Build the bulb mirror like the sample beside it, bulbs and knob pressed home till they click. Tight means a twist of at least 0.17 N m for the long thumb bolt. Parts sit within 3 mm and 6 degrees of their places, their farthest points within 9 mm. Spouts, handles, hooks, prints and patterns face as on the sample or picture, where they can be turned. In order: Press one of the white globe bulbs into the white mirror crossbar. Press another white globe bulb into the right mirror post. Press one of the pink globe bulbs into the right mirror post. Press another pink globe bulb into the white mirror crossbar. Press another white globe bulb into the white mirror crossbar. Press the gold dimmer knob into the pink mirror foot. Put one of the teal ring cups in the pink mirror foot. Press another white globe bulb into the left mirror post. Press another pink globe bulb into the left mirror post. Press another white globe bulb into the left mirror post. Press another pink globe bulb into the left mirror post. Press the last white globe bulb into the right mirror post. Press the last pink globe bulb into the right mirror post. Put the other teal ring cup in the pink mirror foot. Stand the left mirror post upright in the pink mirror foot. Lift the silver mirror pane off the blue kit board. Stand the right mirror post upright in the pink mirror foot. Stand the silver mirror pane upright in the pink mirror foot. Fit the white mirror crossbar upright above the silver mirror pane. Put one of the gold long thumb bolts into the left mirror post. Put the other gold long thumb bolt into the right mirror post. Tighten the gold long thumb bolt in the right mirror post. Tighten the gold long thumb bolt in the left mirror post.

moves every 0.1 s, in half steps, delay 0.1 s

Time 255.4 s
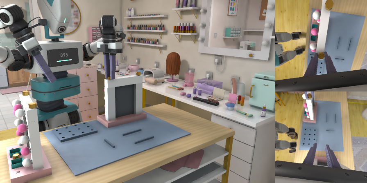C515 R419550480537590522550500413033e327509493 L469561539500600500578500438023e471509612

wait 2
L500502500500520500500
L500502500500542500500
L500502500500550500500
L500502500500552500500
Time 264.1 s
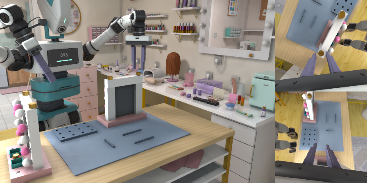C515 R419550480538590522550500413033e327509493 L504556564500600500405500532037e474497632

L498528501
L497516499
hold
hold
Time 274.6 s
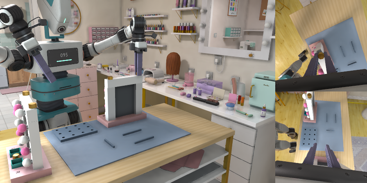C515 R419550480537590522550500413033e327509493 L504561564500600500524500403023e483512634

L501500502500602500500
L503500501500602500500
L503500501500602500500e500502500
L503500501500594500511
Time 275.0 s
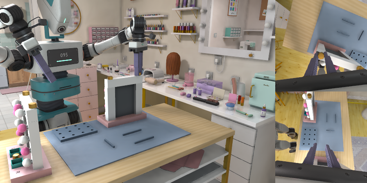C515 R419550480538590522550500413033e327509493 L504561564500600500440500420023e484514633

L500500500500558500500
hold
hold
L500500500500500500500
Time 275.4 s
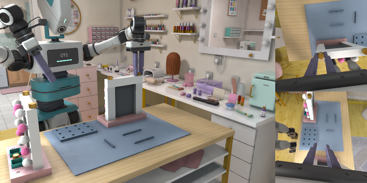C515 R419550480537590522550500413033e327509493 L504561564500600500421500438033e484514633

hold
L500500500500492500500
L500500500500456500500
L500500500500418500500
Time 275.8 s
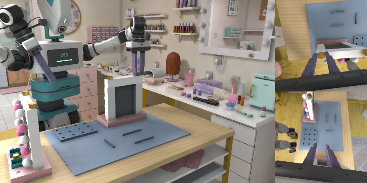C515 R419550480537590522550500413033e327509493 L504561564500600500426500433034e484514633

L500500500500402500500
L499500498498400501500
L500500500498398501500
L501500502500398500500e496486502
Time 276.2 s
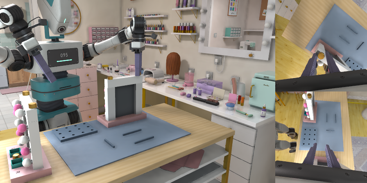C515 R419550480537590522550500413033e327509493 L504561564500600500491500400034e484513634

L500500500500398500500
L499498498500398500500
L500500500500398500500
L500500500500398500500
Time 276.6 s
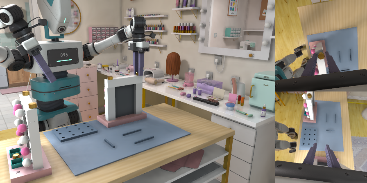C515 R419550480537590522550500413033e327509493 L504561564500600500564500423034e483511634

L500500500498398501500
L500500500498398501500e494486502
L500500500500400500500
L500498500500400500500
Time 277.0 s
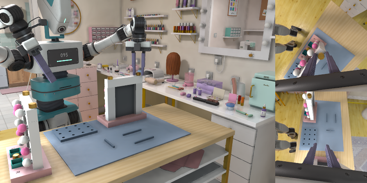C515 R419550480537590522550500413033e327509493 L504561564500600500600500491034e482509634

L500498500500398500500
L500500500500398500500
L500502500500398500500
L500500500500398500500e491484499
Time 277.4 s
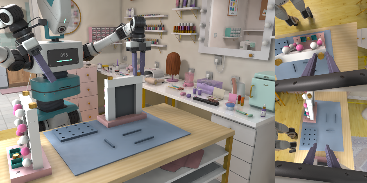C515 R419550480537590522550500413033e327509493 L504561564500600500577500564034e481507634

L500500500500398500500
L500500500500398500500
L500500500500398500500
L500500500500398500500
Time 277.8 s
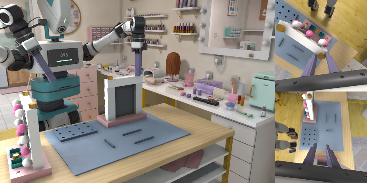C515 R419550480537590522550500413033e327509493 L504561564500600500508500600034e479504634

L500498500500400500500
L500498500500400500500
L500500500500398500500e488482496
L500500500500398500500
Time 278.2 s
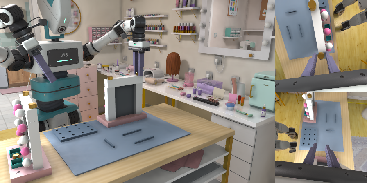C515 R419550480537590522550500413033e327509493 L504561564500600500429500570034e477500634

L500500500500398500500
L500500500500406500500
L500500500500442500500
L500500500500480500500
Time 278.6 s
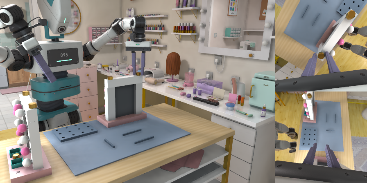C515 R419550480537590522550500413033e327509493 L504561564500600500401500516034e475498633

hold
L500500500500502500466
hold
hold
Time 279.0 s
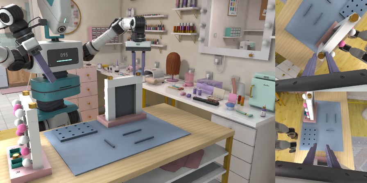C515 R419550480537590522550500413033e327509493 L504561564500600500401500512034e475498633

hold
hold
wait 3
L500500500500542500500
L500500500500586500500
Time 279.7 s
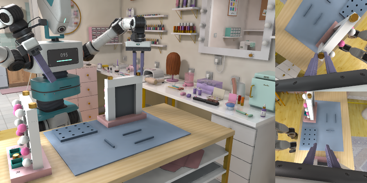C515 R419550480537590522550500413033e327509493 L504561564500600500401500512023e475498633

L500500500500600500500
L500500500500602500500
L500500500500602500500
L500500500500602500500e505508502
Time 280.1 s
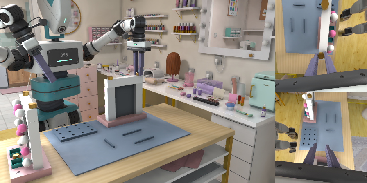C515 R419550480537590522550500413033e327509493 L504561564500600500433500575023e478501634

L498500501500602500500
L498500501500602500500
L498500501500602500500
L498500501500602500500
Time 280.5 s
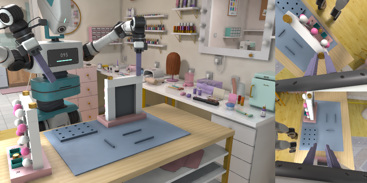C515 R419550480537590522550500413033e327509493 L504561564500600500516500599023e480504634

L498500501500602500500
L498500501500602500500
L499500503500602500500e503506503
L499500503500602500500
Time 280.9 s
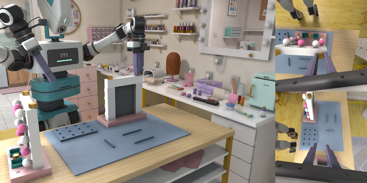C515 R419550480537590522550500413033e327509493 L504561563500600500575500566023e481507634

L499500503500602500500
L499500503500602500500
L501500502500602500500
L501500502500602500500
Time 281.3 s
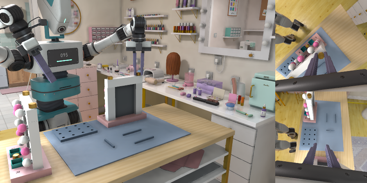C515 R419550480537590522550500413033e327509493 L504561563500600500600500494023e482509634

L501500502500600500500
L501500502500600500500
L501500502500602500500e502504504
L501500502500602500500
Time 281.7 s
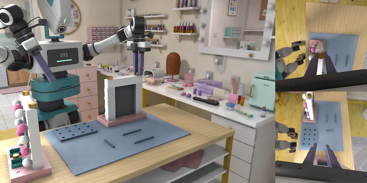C515 R419550480537590522550500413033e327509493 L504561564500600500559500419023e483511634

L501500502500602500500
L501500502500602500500
L501500502500602500500
L503500501500602500500
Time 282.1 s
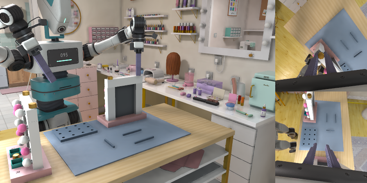C515 R419550480537590522550500413033e327509493 L504561564500600500484500401023e484513633

L503500501500602500500
L502500499500594500511e499500503
L500500500500558500500
hold
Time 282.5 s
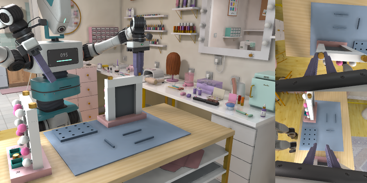C515 R419550480538590522550500413033e327509493 L504561564500600500423500436023e484514633

hold
L500500500500492500500
L500500500500456500500
L500500500498418501500
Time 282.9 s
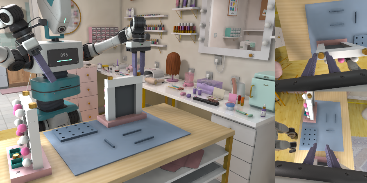C515 R419550480537590522550500413033e327509493 L504561564500600500423500436034e484514633

L500500500498402501500
L500500500500400500500
L499500498500398500500
L499500498500398500500
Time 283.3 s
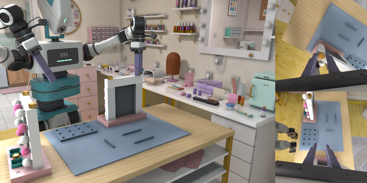C515 R419550480537590522550500413033e327509493 L504561564500600500481500402034e484513634

L500500500500398500500e494488502
L500500500500398500500
L500498500500398500500
L500500500498398501500
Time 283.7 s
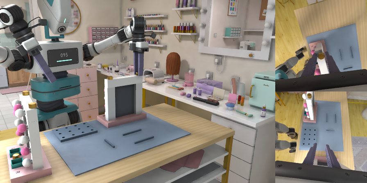C515 R419550480537590522550500413033e327509493 L504561564500600500557500417034e483511634

L500500500498398501500
L500500500500398500500
L500498500500400500500e493484499
L500500500500400500500
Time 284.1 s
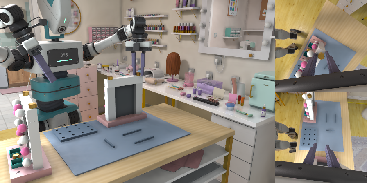C515 R419550480537590521550500413033e327509493 L504561564500600500598500482034e483509634

L500500500500398500500
L500500500500398500500
L500500500500398500500
L500500500500398500500
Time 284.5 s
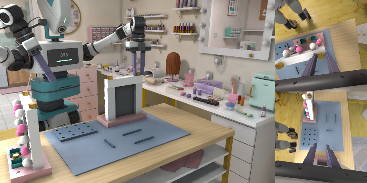C515 R419550480537590522550500413033e327509493 L504561564500600500577500564034e481506634

L500500500500398500500e490484502
L500500500500398500500
L500498500500398500500
L500500500500398500500
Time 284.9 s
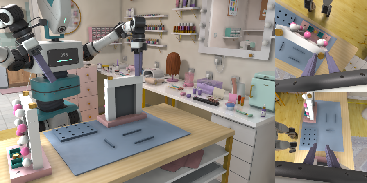C515 R419550480537590522550500413033e327509493 L504561564500600500518500598034e480504634

L500500500500400500500
L500500500500400500500
L500500500500398500500
L500500500500398500500e488482496
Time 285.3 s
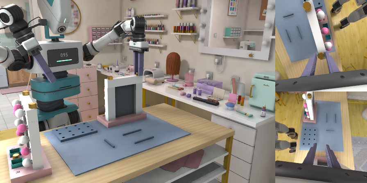C515 R419550480537590522550500413033e327509493 L504561564500600500444500583034e478502634

L500500500500398500500
L500498500500406500500
L500500500500442500500
L500500500500480500500
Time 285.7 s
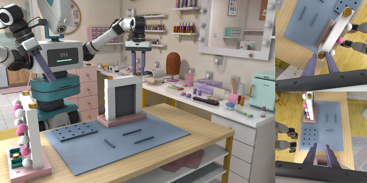C515 R419550480538590522550500413033e327509493 L504561564500600500402500521034e476498633

hold
L500500500500502500466
hold
hold
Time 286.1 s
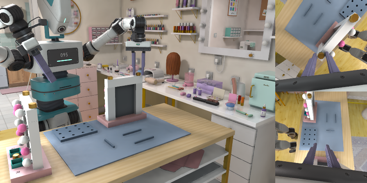C515 R419550480537590522550500413033e327509493 L504561564500600500401500512034e475498633

hold
hold
hold
L500500500500542500500
L500500500500586500500
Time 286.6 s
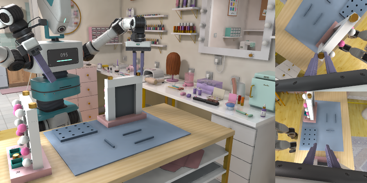C515 R419550480537590522550500413033e327509493 L504561564500600500401500512023e475498633

L500500500500602500500
L500500500500602500500
L500500500500602500500
L500500500500602500500
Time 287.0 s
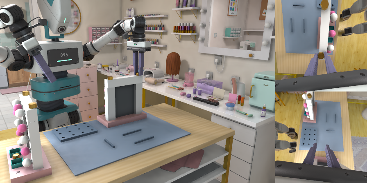C515 R419550480537590522550500413033e327509493 L504561564500600500434500575023e478501634

L500500500500602500500e504508500
L498500501500600500500
L498500501500600500500
L498500501500602500500
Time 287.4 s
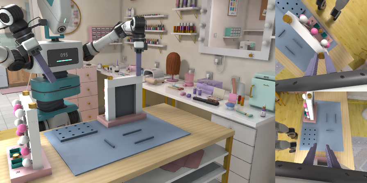C515 R419550480537590522550500413033e327509493 L504561564500600500505500600023e479504634

L498500501500602500500
L498500501500602500500
L499500503500602500500
L499500503500602500500e503506503
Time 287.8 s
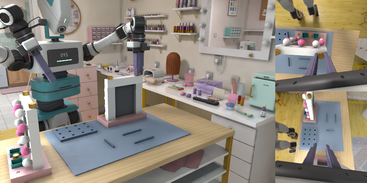C515 R419550480537590522550500413033e327509493 L504561563500600500581500559023e481507634

L499500503500602500500
L501500502500602500500
L501500502500602500500
L501500502500602500500
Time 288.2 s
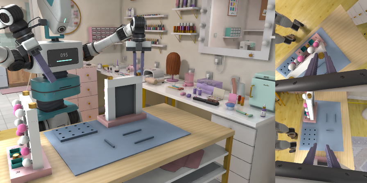C515 R419550480537590522550500413033e327509493 L504561563500600500600500494023e482509634

L501500502500602500500
L501500502500602500500
L501500502500602500500e502504504
L501500502500600500500
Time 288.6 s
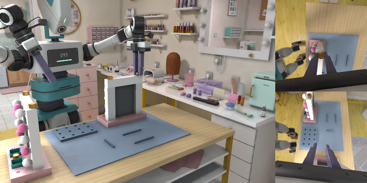C515 R419550480537590522550500413033e327509493 L504561564500600500566500425023e483511634

L501500502500600500500
L501500502500602500500
L501500502500602500500
L501500502500602500500
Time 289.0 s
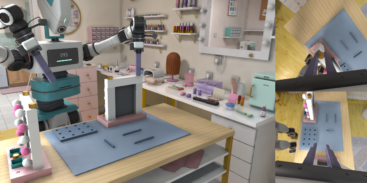C515 R419550480537590522550500413033e327509493 L504561564500600500494500400023e484513633

L501500502500602500500
L500500500500594500511
L500500500500558500500
L500500500500520500500
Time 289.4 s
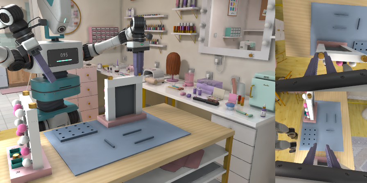C515 R419550480537590522550500413033e327509493 L504561564500600500424500435023e485515633

hold
hold
hold
L500500500500492500500e496492502
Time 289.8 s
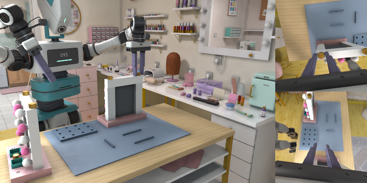C515 R419550480537590522550500413033e327509493 L504561564500600500421500438034e485515633

L500500500500456500500
L499500498500418500500
L500500500500402500500
L500500500498400501500
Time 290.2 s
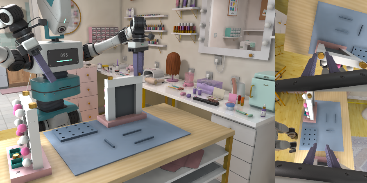C515 R419550480537590522550500413033e327509493 L504561564500600500463500407034e484513633

L500500500498398501500
L500500500500398500500
L500500500500398500500e496486500
L500498500500398500500
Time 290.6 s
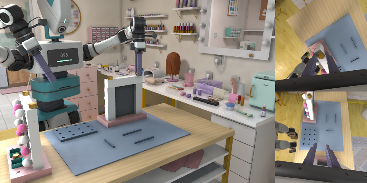C515 R419550480537590522550500413033e327509493 L504561564500600500539500408034e483512634

L500498500500398500500
L500500500500398500500
L502500499498398501500
L500500500498398501500
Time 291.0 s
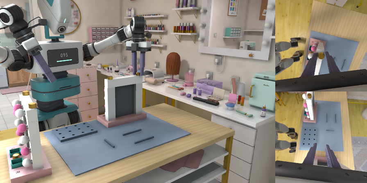C515 R419550480537590522550500413033e327509493 L504561564500600500593500463034e483510634

L500500500500400500500e494486500
L500500500500400500500
L500500500500398500500
L500500500500398500500
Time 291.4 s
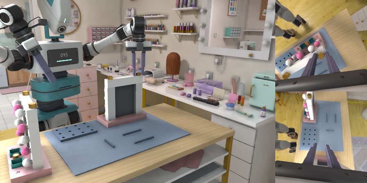C515 R419550480538590522550500413033e327509493 L504561564500600500595500530034e482508634

L500500500500398500500
L500500500500398500500
L500500500500398500500e491484499
L500498500500398500500
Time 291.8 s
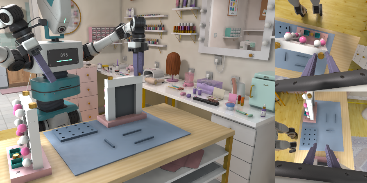C515 R419550480537590522550500413033e327509493 L504561564500600500546500589034e481506634

L500498500500398500500
L500500500500400500500
L500502500500400500500
L500500500500406500500
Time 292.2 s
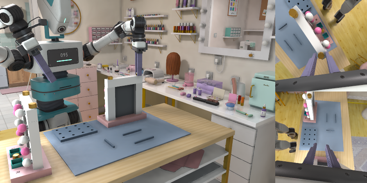C515 R419550480537590522550500413033e327509493 L504561564500600500461500592034e479503634

L500498500500442500500
L500500500500480500500
hold
L500500500500500500466
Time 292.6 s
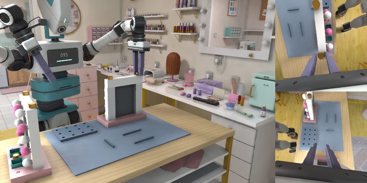C515 R419550480537590522550500413033e327509493 L504561564500600500438500579034e478502634

hold
hold
hold
hold
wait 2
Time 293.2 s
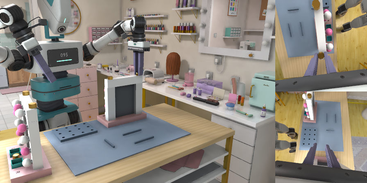C515 R419550480537590522550500413033e327509493 L504561564500600500438500579023e478502634

hold
L500500500500544500500
L500500500500588500500e504506500
L500500500500602500500
L498500501500604500500
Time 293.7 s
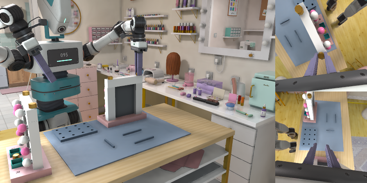C515 R419550480537590522550500413033e327509493 L504561564500600500487500599023e479503634

L498500501500604500500
L498500501500602500500
L498500501500602500500
L498500501500602500500
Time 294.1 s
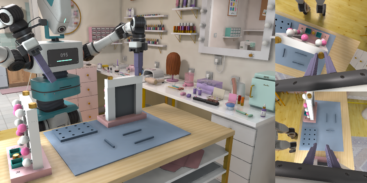C515 R419550480537590522550500413033e327509493 L504561564500600500553500585023e481505634

L499500503500604500500e503506501
L499500503500604500500
L499500503500602500500
L501500502500602500500
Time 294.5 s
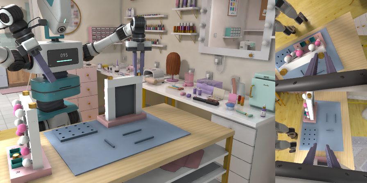C515 R419550480537590522550500413033e327509493 L504561563500600500598500521023e481508634

L501500502500604500500
L501500502500600500500
L501500502500580500500
L501500502500560500500
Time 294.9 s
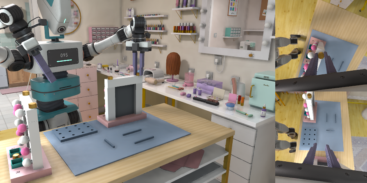C515 R419550480538590522550500413033e327509493 L504561563500600500582500443023e483511634

L501500502500552500500
L501500502500550500500
L501500502500550500500e500498504
L501500502500550500500
